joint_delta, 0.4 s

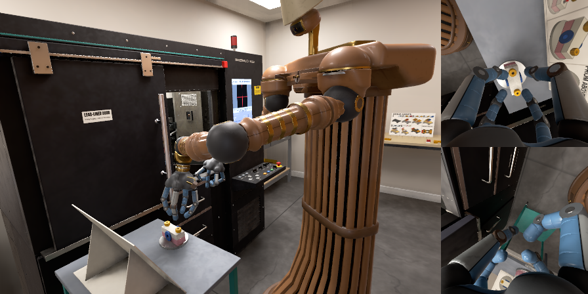R joints 106 67 -120 138 35 -75 -59, 450 -430 948, 37 -7 -93, -15 98 -14, 14, tips 0 0 179, 35 0 132, 0 34 132, -34 0 132. L joints 20 83 -102 102 69 -85 -28, 644 -13 1010, 17 12 -98, 38 91 18, 62, tips 0 42 179, 31 0 179, 0 -39 179, -38 0 179. Torso joints 460. Base. Camera 665 937 1492, -22 -95 -22, -97 23 -5

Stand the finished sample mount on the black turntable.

R501500500500500501500499t500500500i500500500m500500500r500500500 L500500500500500500500522t500515501i487500494m500491501r491500501 B500500500
